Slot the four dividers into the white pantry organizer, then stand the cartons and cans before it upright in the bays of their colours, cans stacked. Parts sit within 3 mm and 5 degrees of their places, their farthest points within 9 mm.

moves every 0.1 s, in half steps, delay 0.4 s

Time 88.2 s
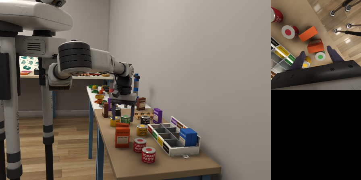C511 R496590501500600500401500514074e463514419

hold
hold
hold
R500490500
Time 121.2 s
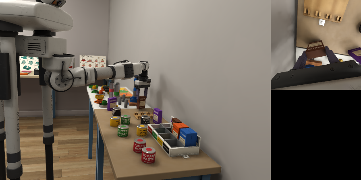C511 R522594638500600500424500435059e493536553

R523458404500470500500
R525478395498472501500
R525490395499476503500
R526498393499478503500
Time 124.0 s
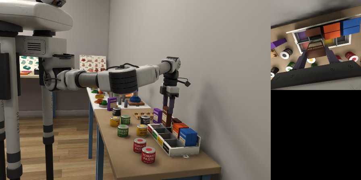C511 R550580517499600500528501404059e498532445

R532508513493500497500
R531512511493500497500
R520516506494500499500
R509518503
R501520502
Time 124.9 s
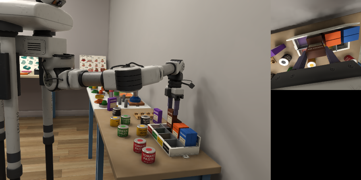C511 R557583519500600494528494404059e502532452

R501536497506500501500
R501524497507500500500
R499514496506500501500
hold
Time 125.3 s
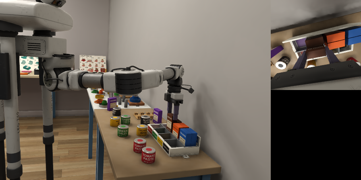C511 R557590519500600494528494404059e502535451

hold
hold
R500500500500500500503
hold
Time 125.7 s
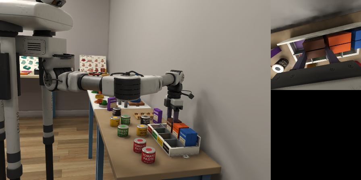C511 R557596518500600498528498404059e501539449

hold
hold
hold
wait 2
R500498500
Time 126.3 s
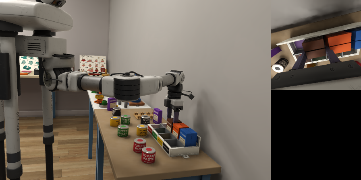C511 R557596518500600499528499404062e501539449

R500494500
R500484500
R500474500
R501462502
R499458506500498500512
R492466524501494502500
R486478548501492502500
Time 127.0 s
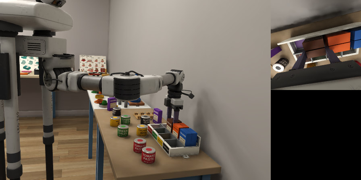C511 R557594518499600499528499404062e501539449

R479488574500492500500
R473496591500494500500
R472500600502494499500
R473504601502494499500e528508568
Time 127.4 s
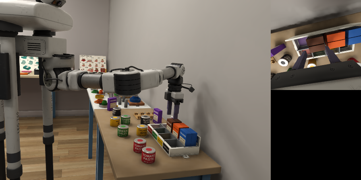C511 R556586520499600499530499405063e502535450

R471504602500494500500
R470504601501494502500
R472504592502492499500
R477504582502494499500
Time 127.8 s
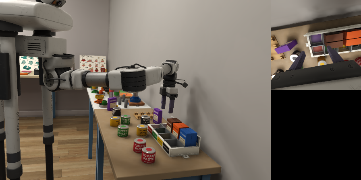C511 R551585539499600500535500406074e507533461

R484502560500496500500
R491502537
R496500517502498499500
R498500504
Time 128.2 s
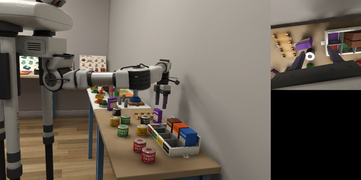C511 R545586560499600500539500408074e512534477

hold
R500500500
hold
hold
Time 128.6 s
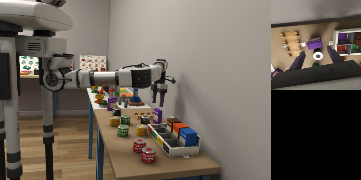C511 R543586569500600500541500409074e513534485

R508508505
R513518508500502500500
R509530506
R504536502
R502540499
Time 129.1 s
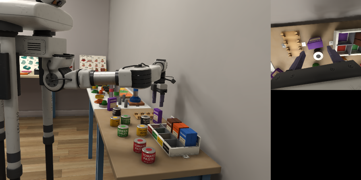C511 R543586569500600500542500409074e513534485

R500538500500500500484
R500526500
R500514500
hold
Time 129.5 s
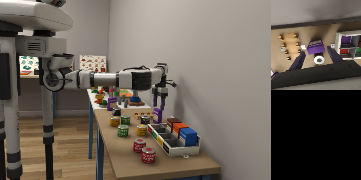C511 R545593570500600500541500409074e513537486

hold
hold
R500488500
R501474497
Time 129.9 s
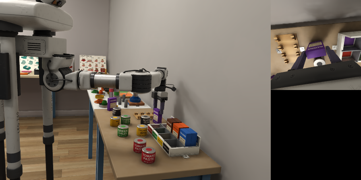C511 R545598570500600500541500409060e514540486

R500458486500504500500
R500450467500508500500
R501450440500510500500
R500458416500510500500
R501468402500510500500
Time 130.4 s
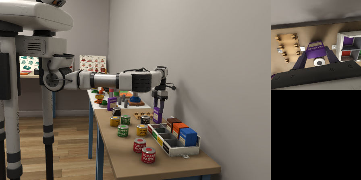C511 R545595570500600500541500409059e513538486

R501474402499508503500
R500480409499506503500
R500484419500506500500e474502434
R500490441500506500500
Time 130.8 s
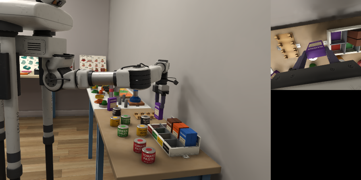C511 R545585558500600500535500406059e511533475

R500494464
R499496484
R501498494
R502500499
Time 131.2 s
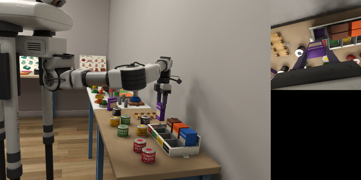C511 R545581539500600501530501404059e505532458

hold
hold
hold
R512500504497500499500
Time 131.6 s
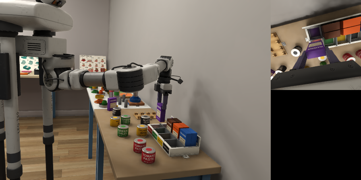C511 R544580534499600501528501404059e504532454

R528502510
R543502515494500499500
R550504518493500497500
R546508516493500497500
R536512512495500496500
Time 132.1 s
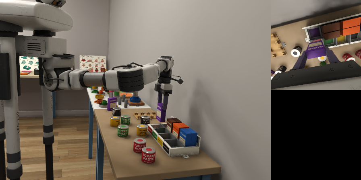C511 R546580534499600500528500404059e504532455

R519514507
R507516503
R502518499
R500520500
